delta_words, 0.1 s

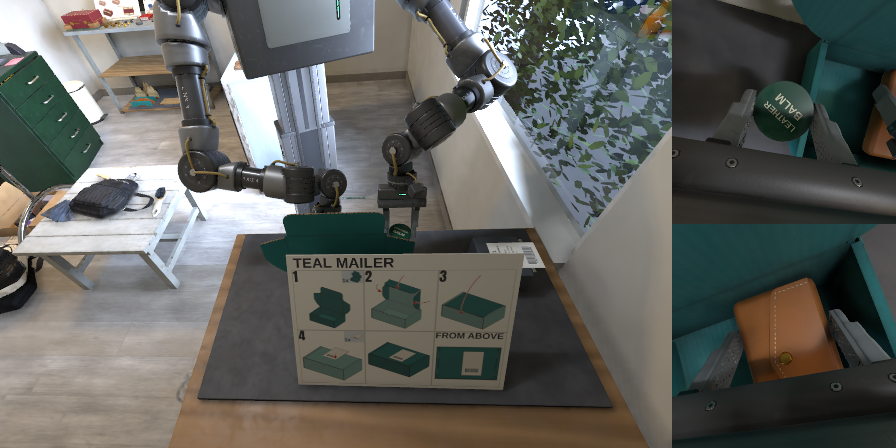R -75 668 470, -10 81 -57, -99 0 17, 87. L 117 598 502, -1 90 -43, -100 0 3, 54. Base. Camera 731, -5 74 67, 100 7 0

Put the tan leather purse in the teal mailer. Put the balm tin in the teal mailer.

R left 1 down 20 near 1 tipaway 0 close 15 L right 0 close 10 B500500500
